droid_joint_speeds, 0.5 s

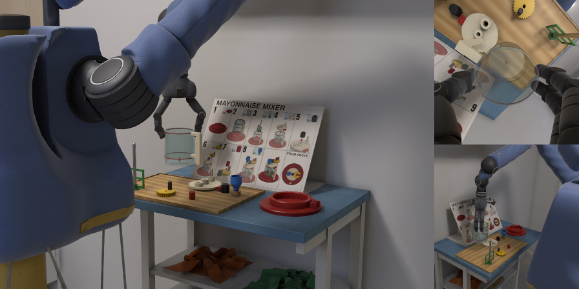R joints 131 11 -115 120 -56 26 65, 573 81 182, 0 1 -100, -68 73 0, 91, tips 0 -59 177, 15 55 178, -15 55 178. Torso joints 567. Camera -806 -1283 514, 74 64 -19, 66 -75 0

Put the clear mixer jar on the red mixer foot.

[0.12, 0.37, -0.16, 0.17, -0.07, 0.01, -0.28, 0.50, 0.000, 0.000, 0.000, 0.000, 0.000, 0.000, 0.000, 0.000, 0.000, -0.002]
